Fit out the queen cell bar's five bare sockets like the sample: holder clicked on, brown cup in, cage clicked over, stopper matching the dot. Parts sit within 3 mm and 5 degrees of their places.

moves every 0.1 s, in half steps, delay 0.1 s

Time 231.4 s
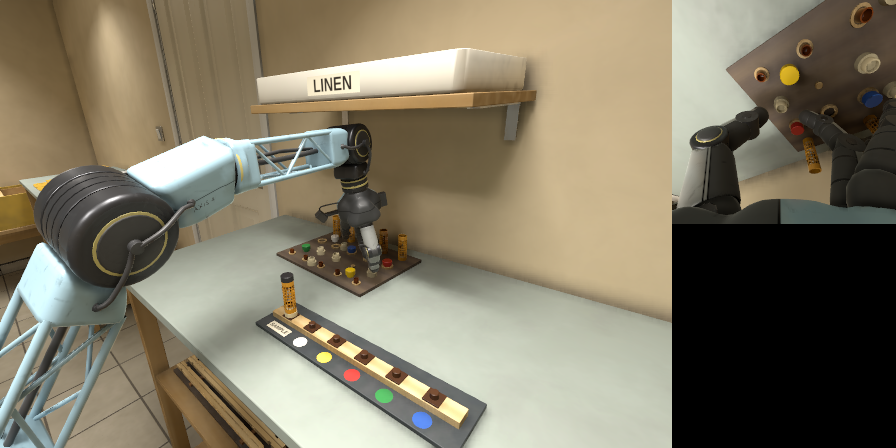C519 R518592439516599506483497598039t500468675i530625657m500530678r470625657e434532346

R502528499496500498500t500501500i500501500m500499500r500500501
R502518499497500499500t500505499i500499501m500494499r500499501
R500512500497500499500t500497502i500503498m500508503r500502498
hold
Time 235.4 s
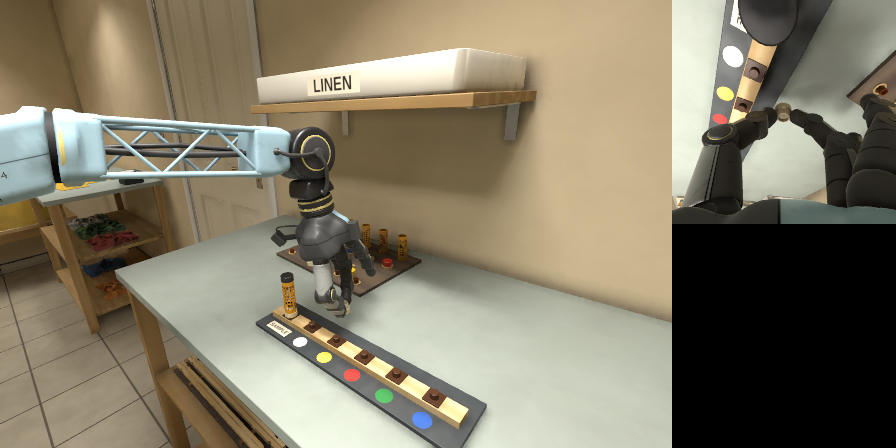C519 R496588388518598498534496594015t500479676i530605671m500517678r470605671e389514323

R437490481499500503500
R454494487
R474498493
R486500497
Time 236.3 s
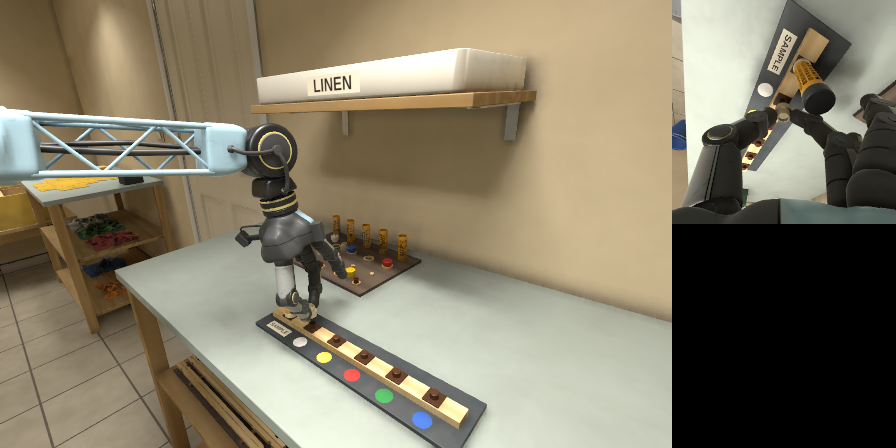C519 R485586385517598497534496594015t500479676i530605671m500517678r470605671e378513321

R504508495t500510496m500484494
R504516495t500515494i500498502m500476490r500497502
R501522497t500515494i500494504m500477489r500495502
R498528501t500514495i500492504m500480491r500495503
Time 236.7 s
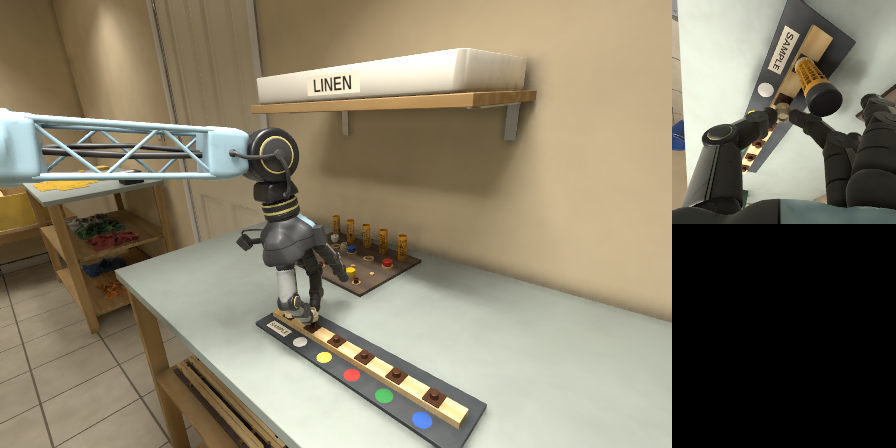C519 R485589384517598498534496594012t500480675i530604672m500515678r470604672e378513321

R500528500t500509497m500488495r500494503
R500526500t500507498i500496502m500491497r500493503
R501528497t500508497i500496502m500487495r500496502
R500532500t500509497m500484494r500497501
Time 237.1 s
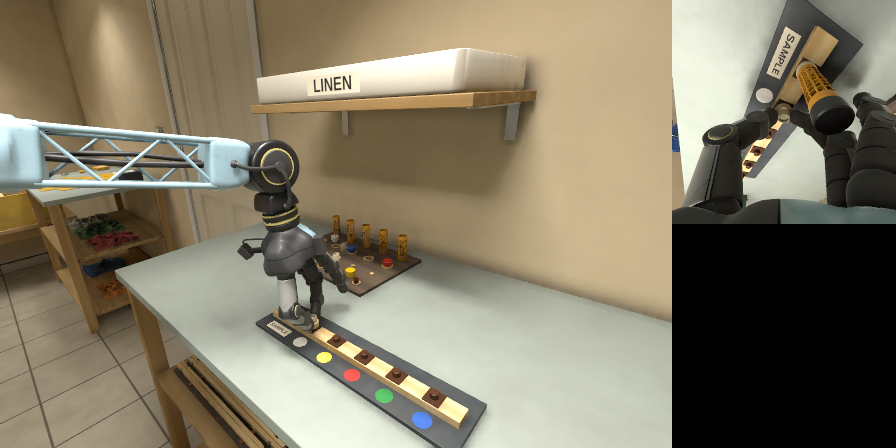C519 R485593384518598498534496594013t500481675i530597675m500517677r470596675e379513321

R502530499i500498501
R502530499t500505499i500503498m500489497r500502499
Rt500503500i500509495m500493499r500509496
Ri500513493m500492499r500513493
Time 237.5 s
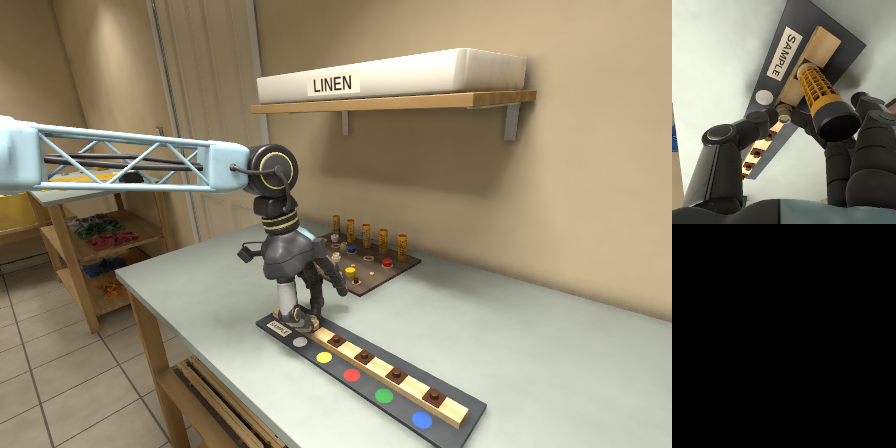C519 R485594384518598498534496594014t500481674i530598674m500518677r470599675e378513321

Ri500513493r500512493
Ri500510494r500509494
Rm500488497r500506496
hold
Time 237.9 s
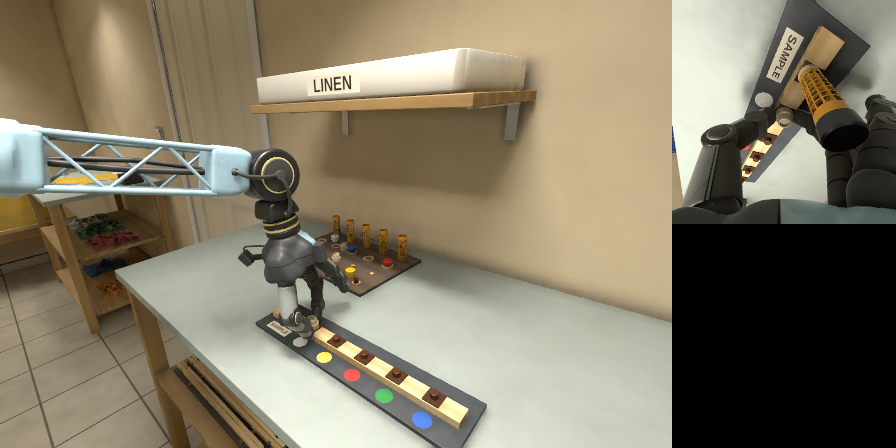C519 R485596384518598498534496594019t500478676i530612667m500521678r470611667e379513321

R500510500m500489497
R500504500
R500502500i500498501r500498501
R500502500i500495503r500495503
R499500498i500493505m500490497r500493505
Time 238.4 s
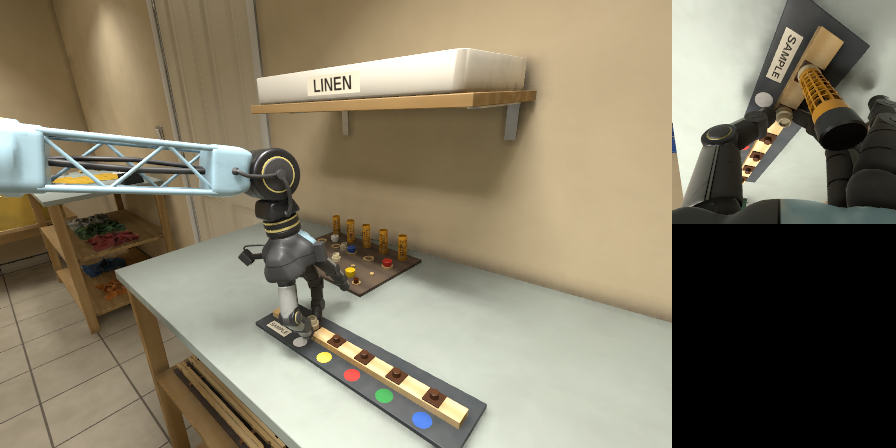C519 R485595384517598498534496594019t500478676i530611667m500520678r470611667e379513321

R500498500t500505499m500491498
R500496500t500504499i500498501m500492498r500498501
R500494500i500502499m500492498r500502499
Rt500504499i500505497m500493498r500505497
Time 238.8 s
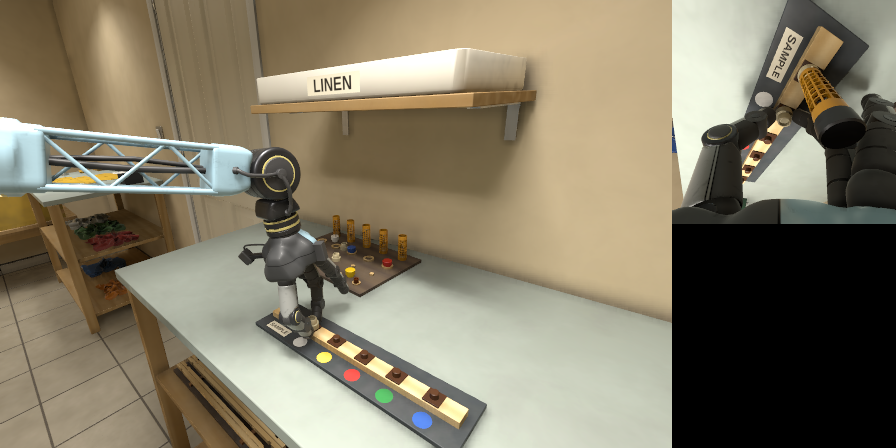C519 R485595384517598497534496594020t500477676i530606671m500521679r470606671e379513321

Ri500506496r500506496
R500496500t500503499i500505497m500493498r500505497
Ri500504497r500504497
Ri500503497r500503497
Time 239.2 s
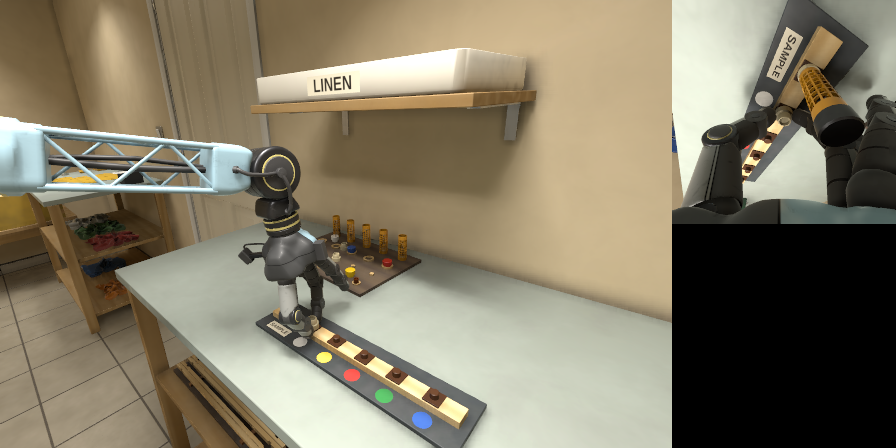C519 R485595384517598497534496594020t500477677i530613666m500521679r470613666e379513321

Ri500503498m500494498r500503498
Rr500503498
Rt500502499i500501499m500495498r500501499
R500500500t500501500m500498500r500498501
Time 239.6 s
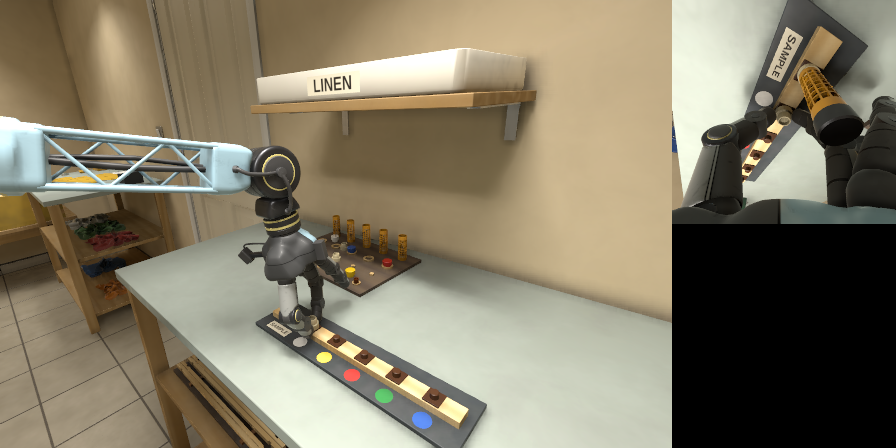C519 R485595384517598497534496594020t500477677i530617664m500521679r470616664e379513321

R500504500t500499500i500498501m500501500r500498501
hold
R500500500t500499500i500499501m500501500
R500484500t500499500m500501500
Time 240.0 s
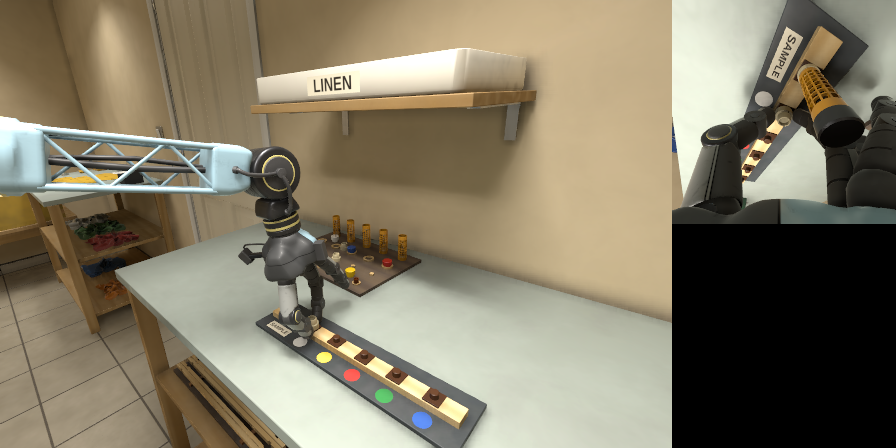C519 R485595384517598498534496594023t500476677i530615665m500522679r470614665e379513321

R500466500t500496500m500503500
R506446498501502497500t500494499i500503498m500506499r500503498
R513440498t500492499i500506495m500508499r500507495
R529456505498504497500t500493499i500507494m500508499r500508494
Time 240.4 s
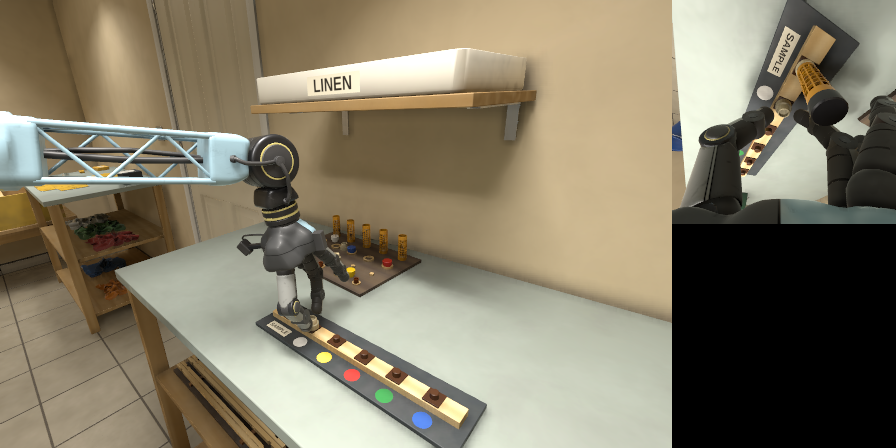C519 R486587384518598498535496594030t500472676i530616664m500526679r470615664e378513321

R544484516497506495500i500506495r500507495
R547510546496508493500i500505496m500502500r500504496
R539520575496508491500r500502498
R527522600495510489500r500502498
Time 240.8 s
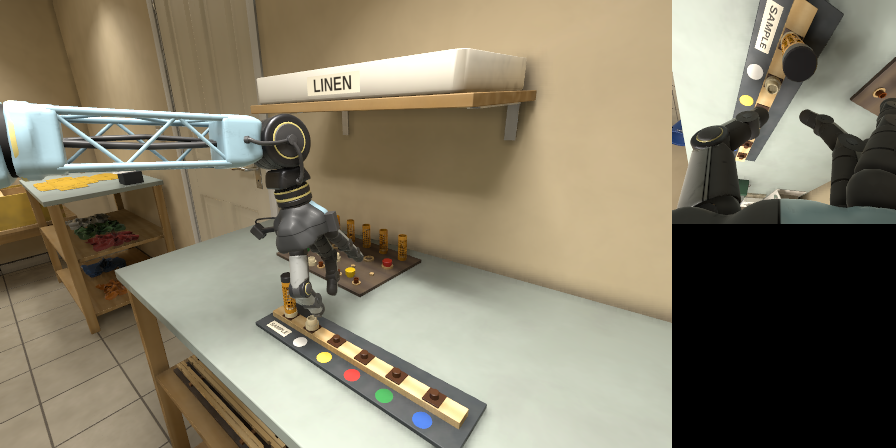C519 R494584390521598495539496592042t500466676i530624658m500532678r470622659e390514324

R513518608495510489500
R502514613495510489500e573518538
R497512612496510491500r500504496
R494510611496508491500
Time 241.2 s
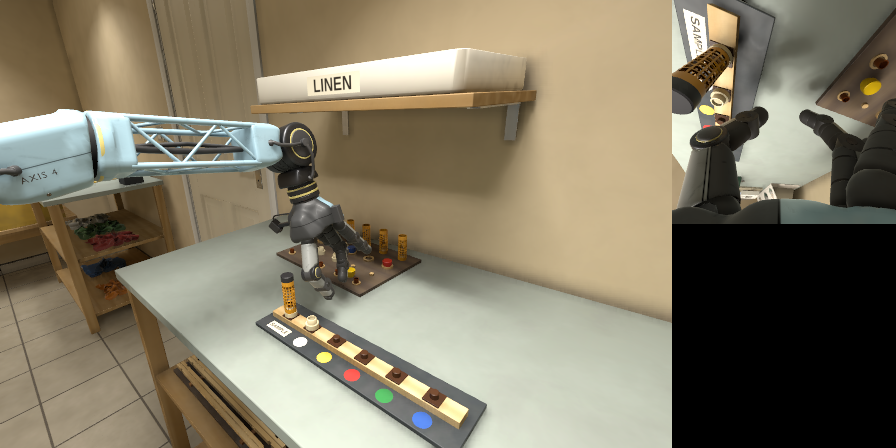C519 R497587412528595489545497589042t500466676i530624657m500532679r470622659e405518332

R487508611497506492500
R481506610r500503497
R477506608r500503497
R472506607
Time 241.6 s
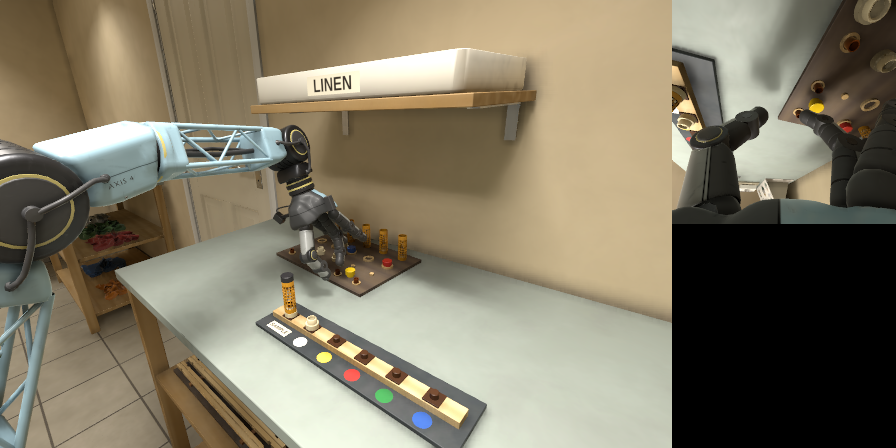C519 R494589436531594486549497587042t500466676i530624657m500532679r470621660e416524345

R464504602
R455502589r500503497
R452504572
R456504550
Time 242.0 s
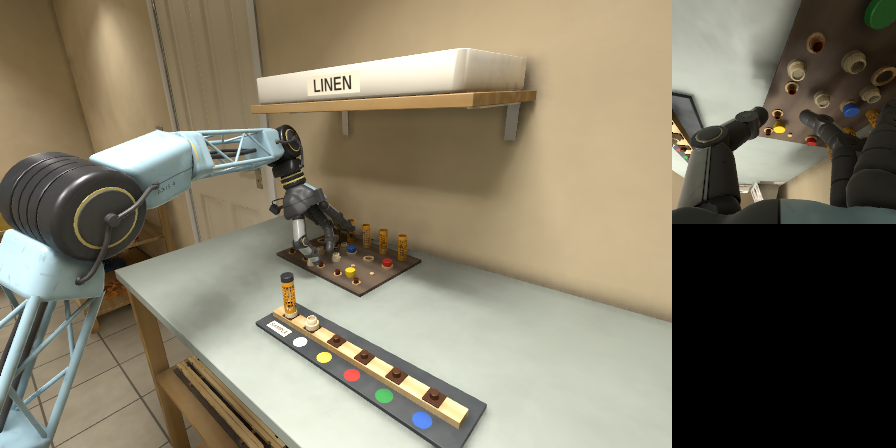C519 R487589453531594486549497587042t500466676i530624657m500532679r470620661e420529358

R466508532r500503497
R478506514
R489506505r500503497
R496504501r500503497
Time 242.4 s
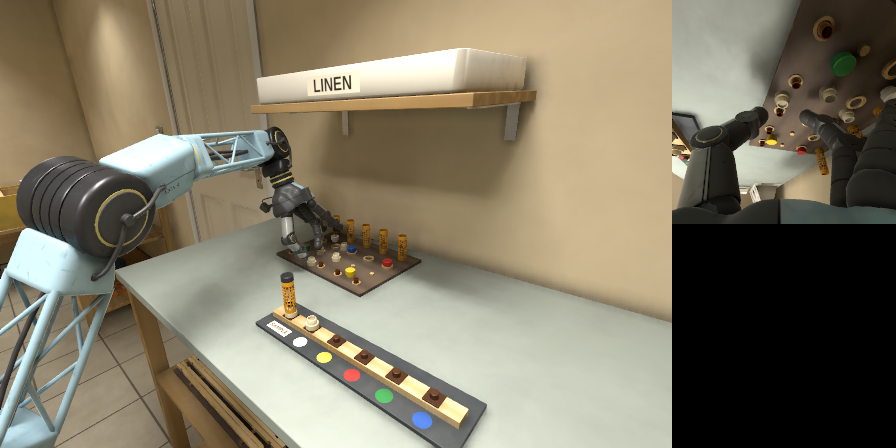C519 R480591459532594486548496587042t500466676i530624657m500532679r470619662e419530360

Rr500506495
hold
Rr500508493
Rr500503497
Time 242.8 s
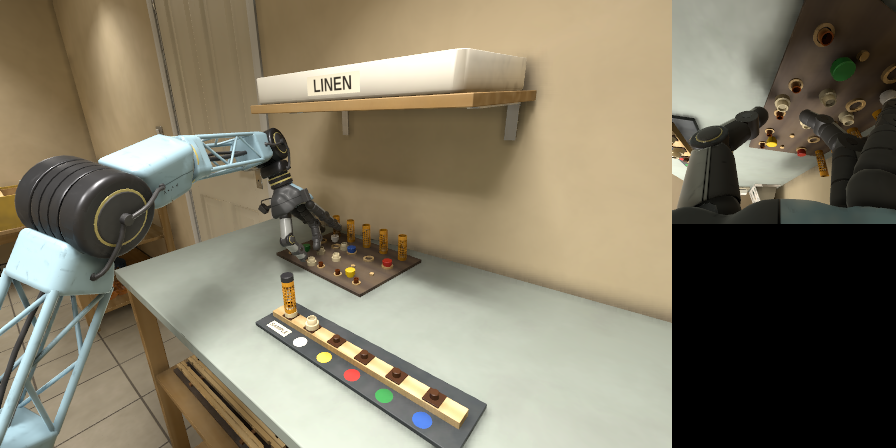C519 R480591459532594487548496587042t500466676i530624657m500532679r470623659e419530360

hold
hold
R503512498t500503500m500496499
R505522497t500505500m500494499e508502495
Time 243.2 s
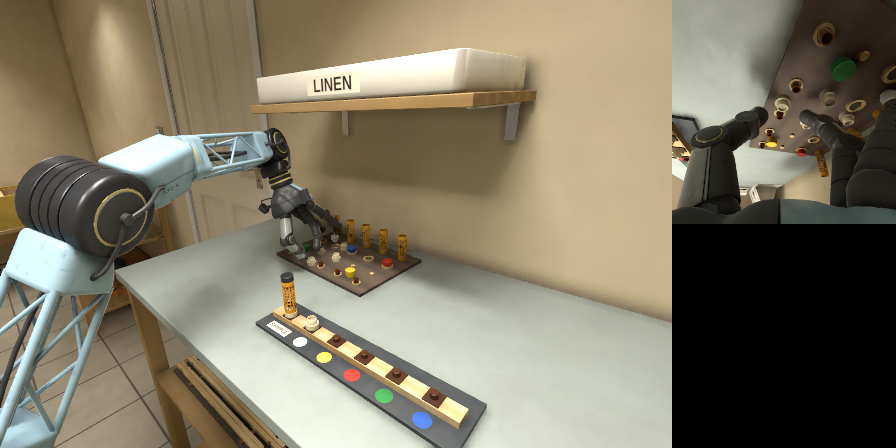C519 R480591459532594487548496587042t500466676i530624657m500532678r470624657e419530360

R503526498m500494500
R502520499t500504500m500495500
R500514500t500504500m500496500
Rt500504500m500495500
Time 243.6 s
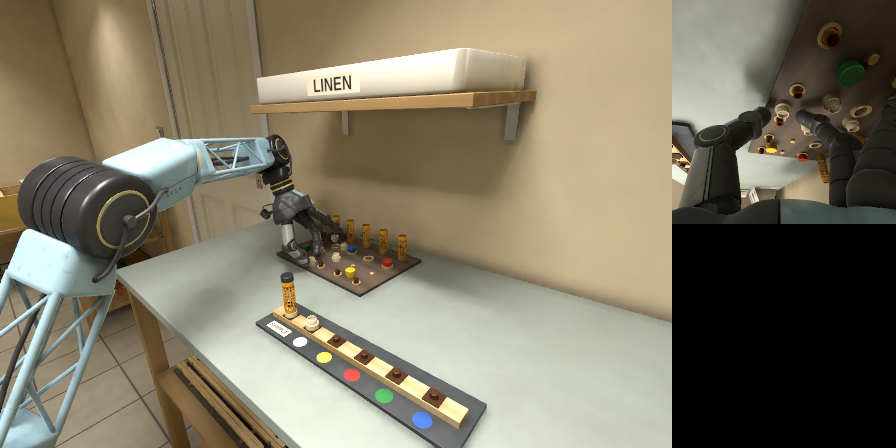C519 R481596459532594487548496587031t500471676i530624657m500525678r470624657e420530359

R499504498t500504500m500495500
Rt500504500m500495500
Rt500504500m500495500
Rt500504500m500495500
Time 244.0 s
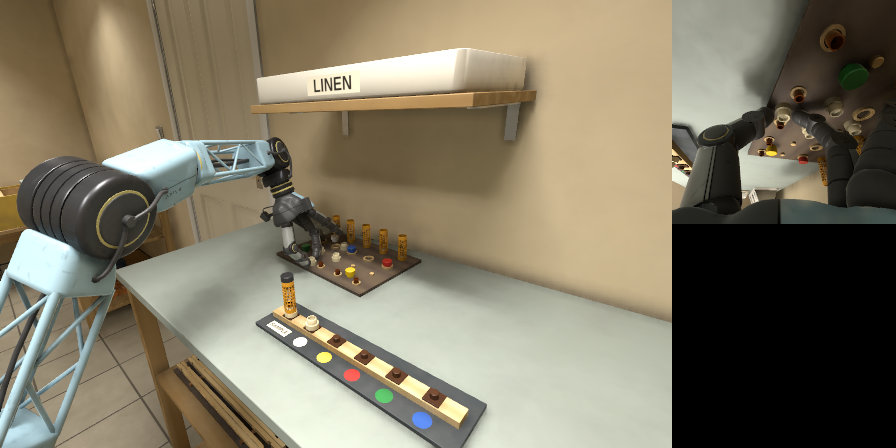C519 R481597459532594486548496587019t500476676i530624657m500519678r470624657e420530359

Rt500504500m500495500
Rt500501500m500499499
Rt500503499i500498502m500495498r500497503
Ri500495505m500494497r500493506
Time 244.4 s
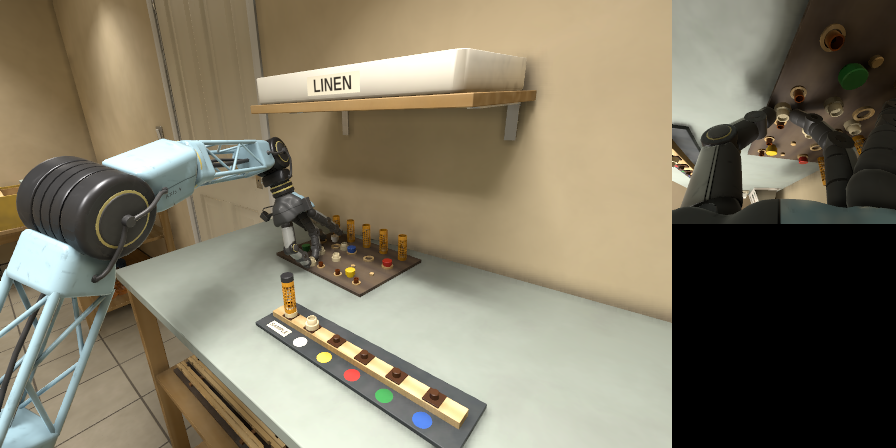C519 R480597459532594487548496587017t500477676i530624658m500517678r470624657e420530359

Rt500504499i500493506m500493498
R500490500i500493506m500494498r500493506
R499474498i500494505r500492506
R488462493
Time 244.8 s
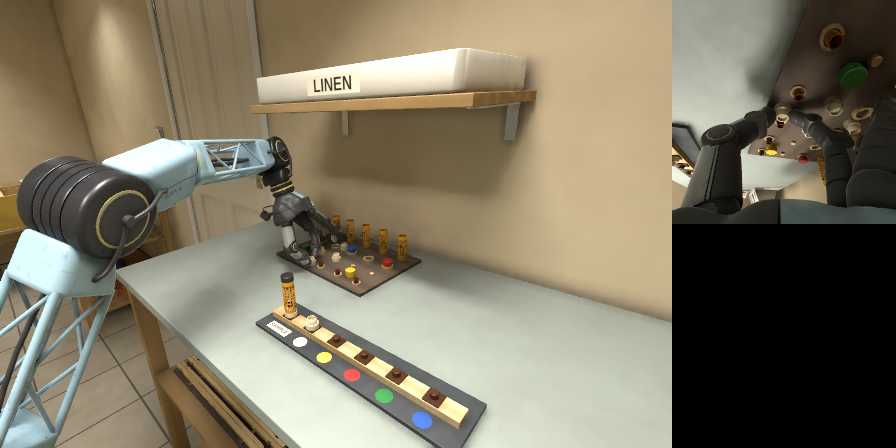C519 R480595459532594487548496587015t500478676i530617664m500516678r470616665e420530359

R473462484r500497502
R469472468r500497502
R477486443
R502496422
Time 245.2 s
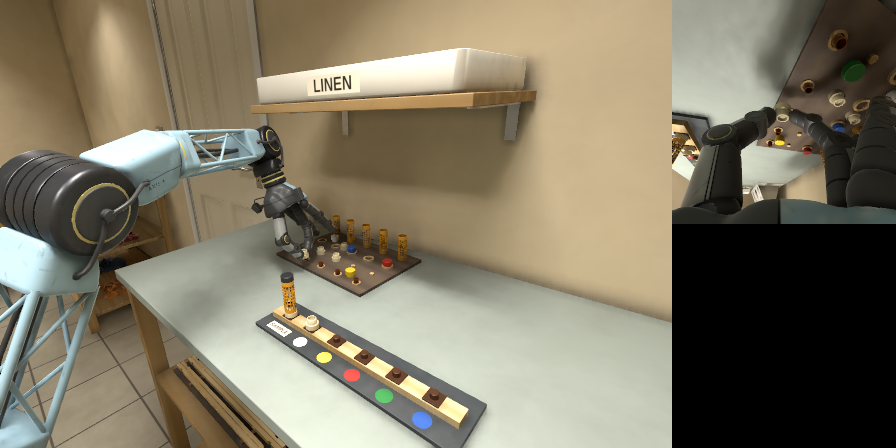C519 R476589452532594487548496587015t500478676i530614666m500516678r470611668e414525353

R529492412
R551488407
R560484406
R560484406
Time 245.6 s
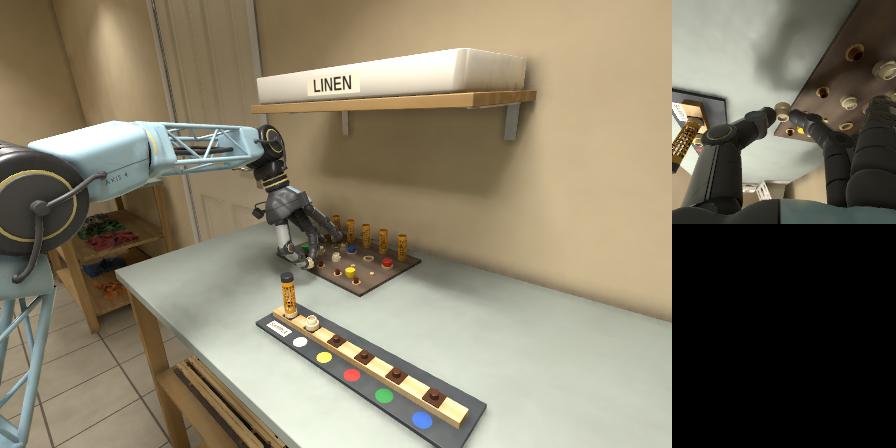C519 R484587434532594487548496588015t500478676i530614666m500516678r470610669e408520341

R557486405
R554488403
R547490400
R539492398m500495499r500498501
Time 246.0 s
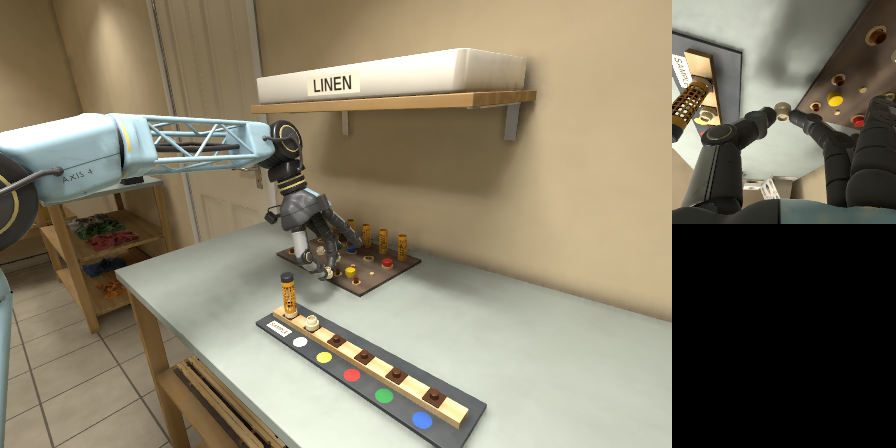C519 R494585415531594487548496588015t500478676i530614666m500516678r470610669e402517333

R528496393
R517502391
R507506390r500498501
R499508396
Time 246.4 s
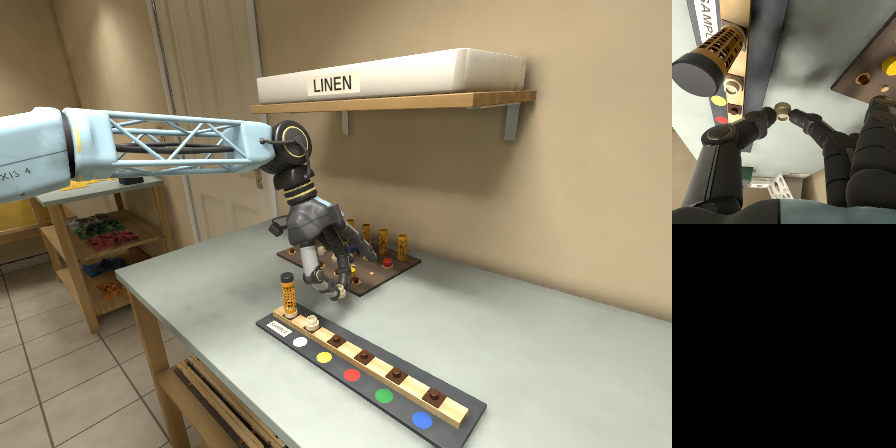C519 R498585393531594487548496588015t500478676i530614666m500517678r470607670e391514325

R491510406
R487512422
R489512443
R492508462
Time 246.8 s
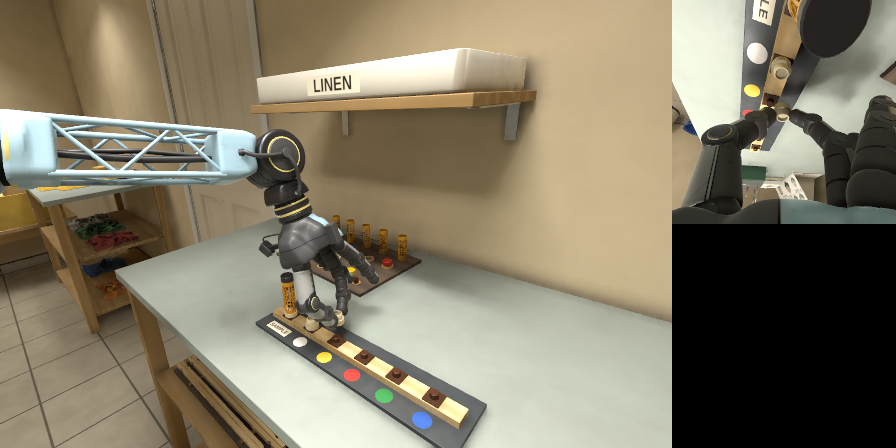C519 R496588377531594487548496588015t500478676i530614666m500517678r470606671e380513321

R494504480
R497502492
hold
hold
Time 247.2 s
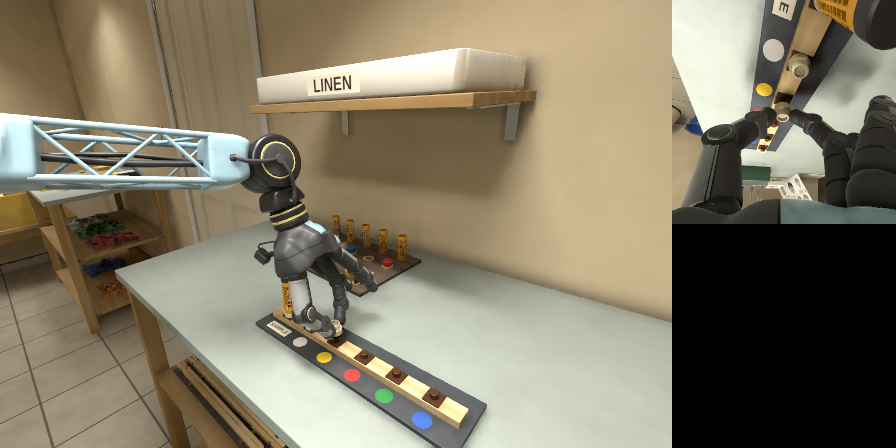C519 R496588374531594487548496587015t500478676i530614666m500517678r470606671e378513320

R500500500
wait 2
R503508501t500508497m500489496
R503514501t500513495i500499500m500481492r500498501
R503524501t500516493i500497502m500477489r500495503
R500526500i500497502r500494503
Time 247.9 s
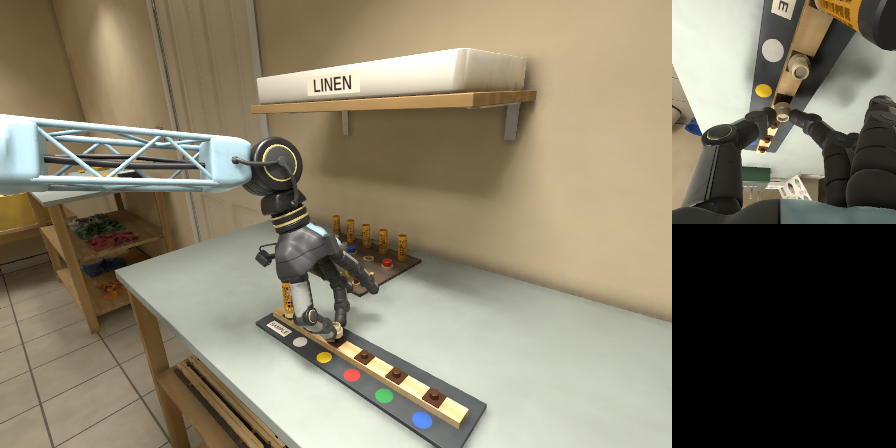C519 R496590374531594487548497587013t500479675i530613667m500515678r470605671e379513320

R500526500t500516494i500492505m500477490r500493503
R500530500r500494503
R502534499500500500500r500495502
R502536499i500495503m500476489
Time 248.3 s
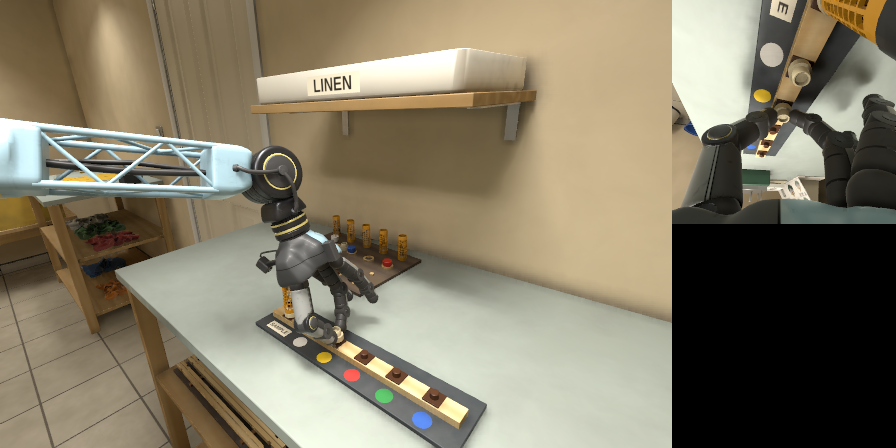C519 R496594374532594487548496587012t500480675i530605671m500516677r470598675e379513320

R502532499t500512496i500495502m500479492
Rt500509497i500497501m500483494r500502499
Rt500505499i500500499m500488497r500506497
Rt500503500i500506497m500492498r500511495
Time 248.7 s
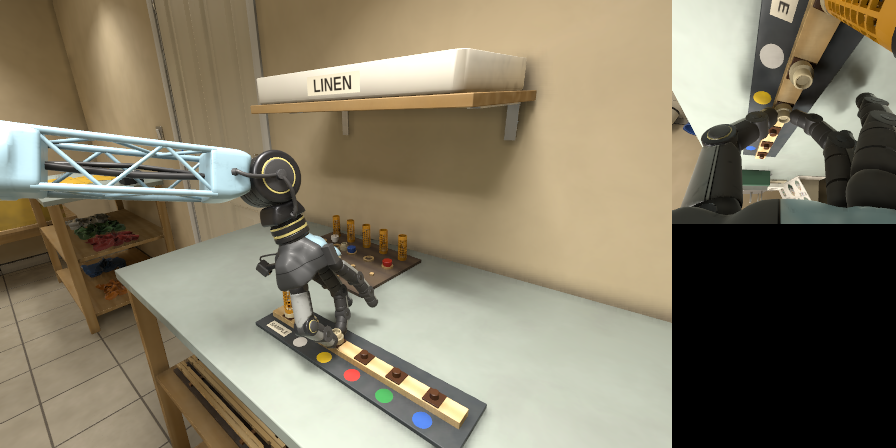C519 R496594374533594487548496587013t500480674i530601674m500516677r470596675e378513320

Ri500509495r500512494
Ri500509495r500511494
Ri500507496m500488497r500507495
R502506499t500507498i500503498r500503498
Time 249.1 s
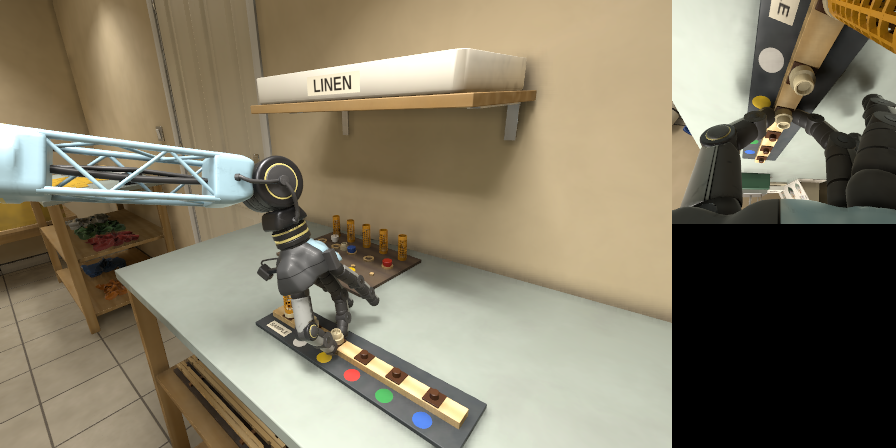C519 R496596374532594487548496587019t500477676i530610669m500519678r470609669e379513321

R500498500t500508498i500499501m500487496r500498501
R500496500i500497502m500486496r500494504
R500496500t500507498i500495503m500488496r500492505
R500496500t500506498i500496502m500490497r500492505
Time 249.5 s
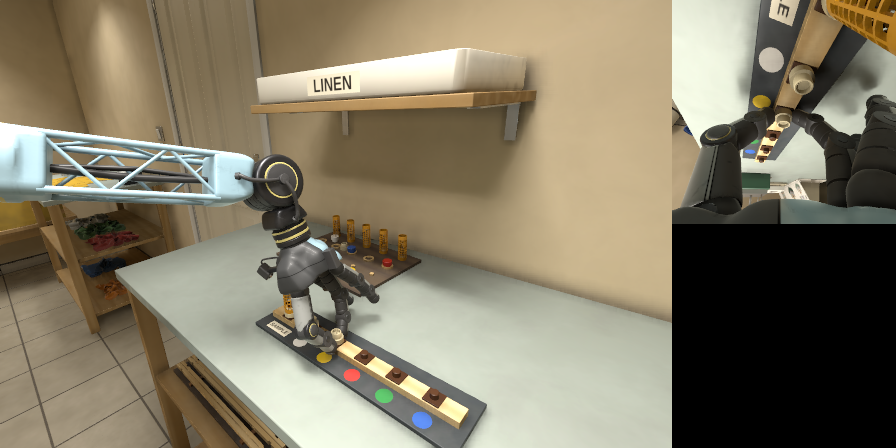C519 R496596374532594487548496587019t500477676i530610669m500519679r470608670e379513321

R500494500t500505499i500498501m500492498r500497501
R500492500i500499500r500503498
R500490500t500504499i500502499r500506496
R500490500i500504497m500493498r500507496
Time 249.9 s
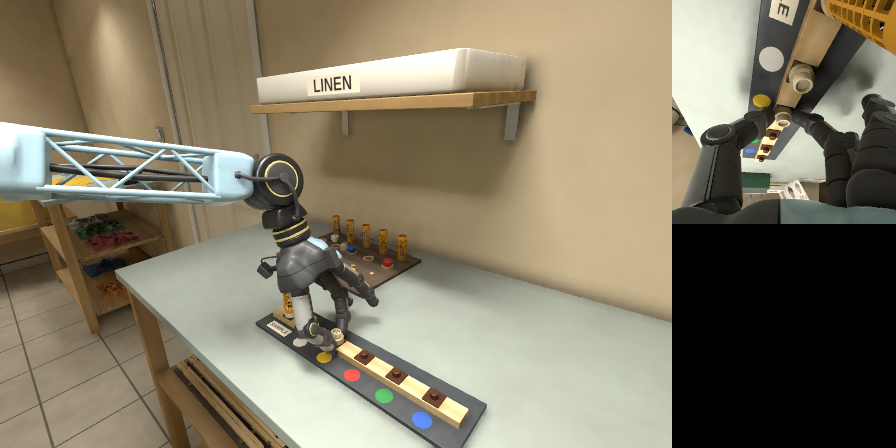C519 R496595374531594487548496587020t500476677i530606670m500519679r470604671e379513321

Ri500505496r500506496
Ri500505496r500506496
Rt500504499i500505497r500505497
Ri500504498r500504497
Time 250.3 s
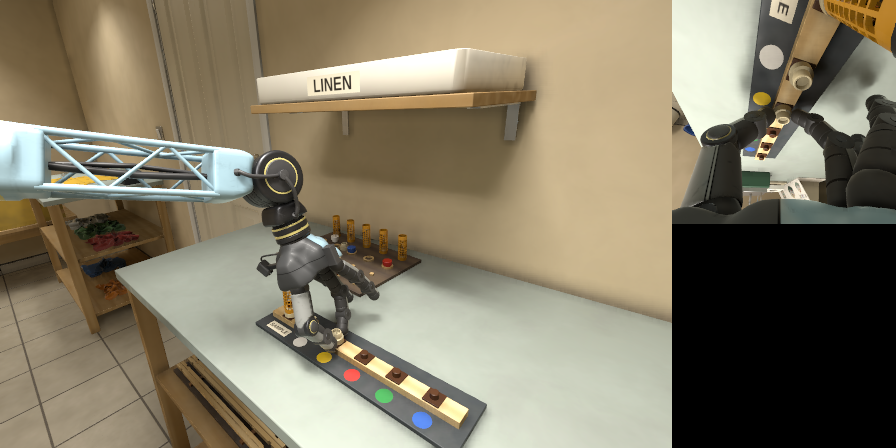C519 R496594374532594487548496587020t500476677i530612666m500519679r470612666e379513320

Ri500503498m500494498r500503498
Ri500502499
Rt500503499i500501499m500495498
R500502500t500501500m500498500r500499500
R500504500t500499500i500498501m500501500r500498501
Ri500499501r500499501
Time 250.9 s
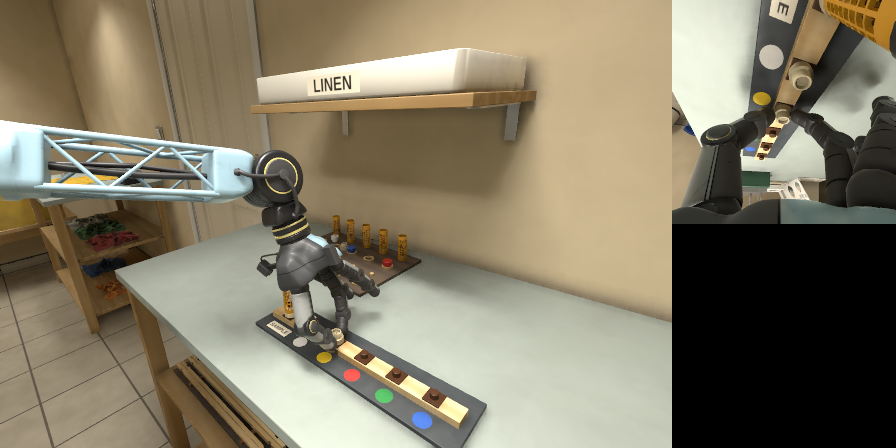C519 R496594374532594487548496587021t500476677i530616664m500520680r470615664e379513321

R500500500t500499500m500501500
R500482500t500499500m500501500
R499460503t500496500m500503500
R494434513500496500500t500494499i500503498m500507499r500503498
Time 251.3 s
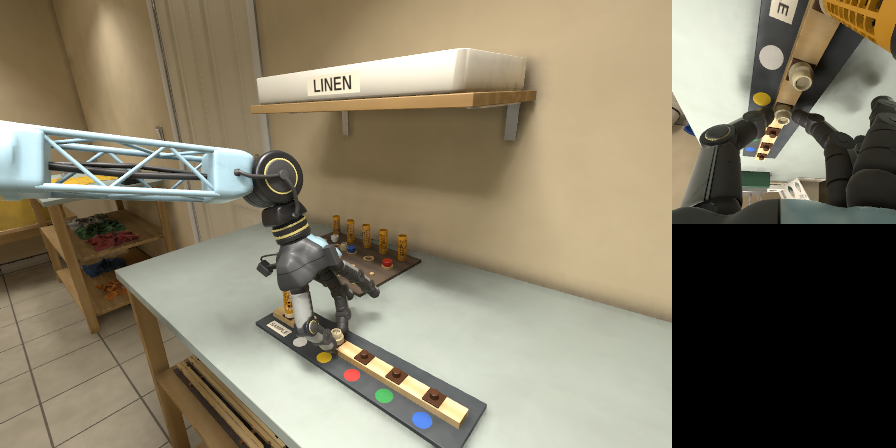C519 R496592374532594487548496587023t500474677i530615665m500521680r470615665e378513320

R488420529500488500500t500492499i500506495m500509499r500506495
R476418554500478500500t500492499i500507494m500509499r500507494
R467430574500472500500t500495499i500506495r500506495
R464448591500468500500t500499500i500504496r500505496
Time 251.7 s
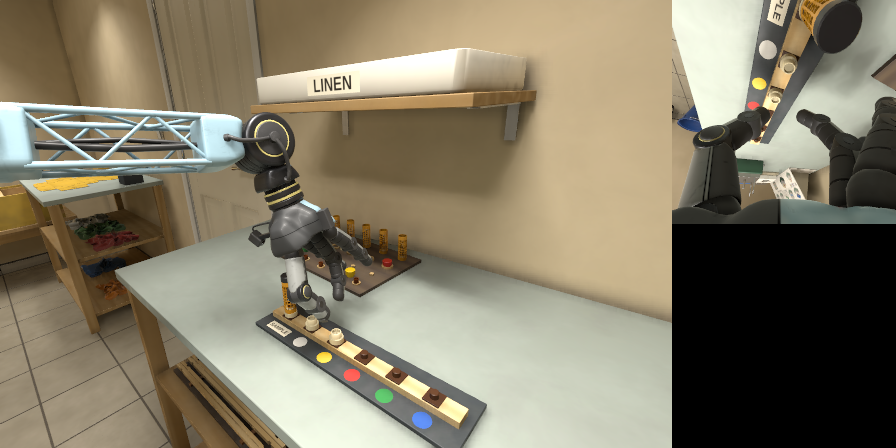C519 R493577382533594490539496592040t500466676i530621660m500530679r470620660e377513320

R462462599500468500500i500502498
R462478603500468500500
R464492605500468500500i500505496
R467506607500466500500i500505496m500499500
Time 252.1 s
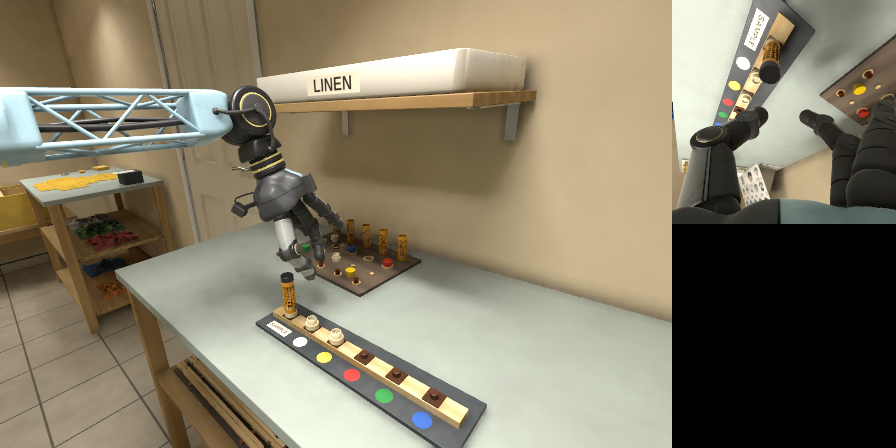C519 R485570402534594497518496598043t500466676i530620661m500532679r470624657e381513323

R470518608501466502500
R475528607501466502500
R478534605502468499500
R485540605502468499500e554510527
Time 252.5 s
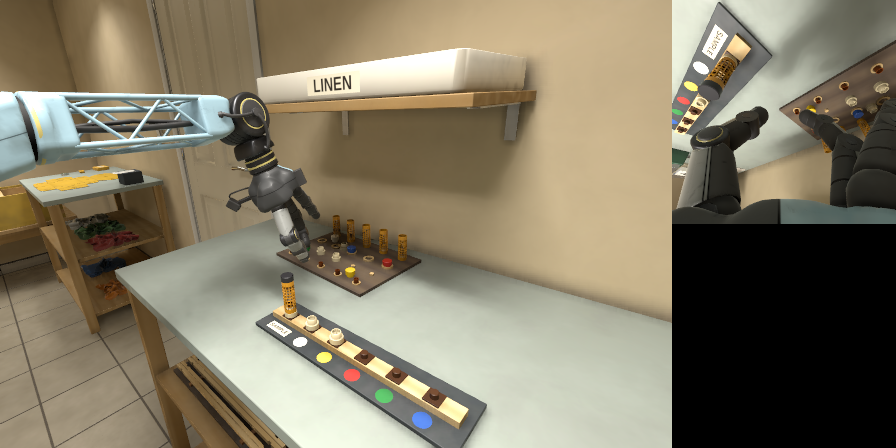C519 R480574424533594505494497600042t500466676i530624658m500531678r470624657e390515328

R488542603503468501500e560512530
R497546602503466501500
R501544604502466499500
R511540605502470499500
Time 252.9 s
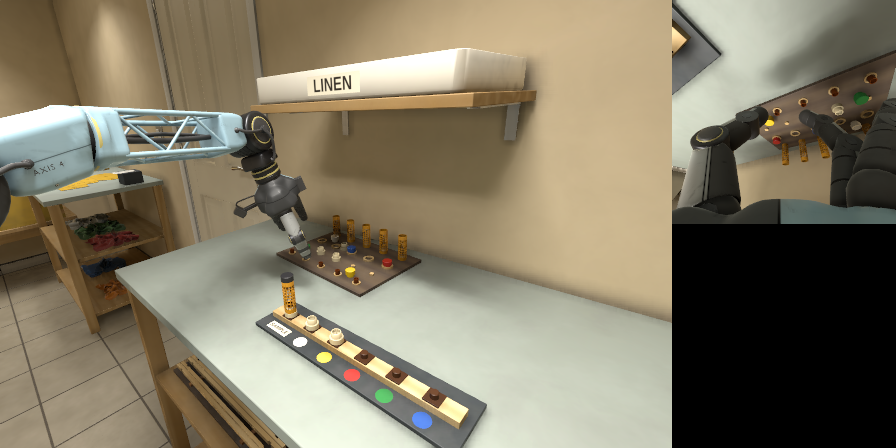C519 R477582445532594513471497596042t500466676i530623658m500531678r470624657e403518336

R523536605503476501500
R528528598503484501500
R532522586
R529516567
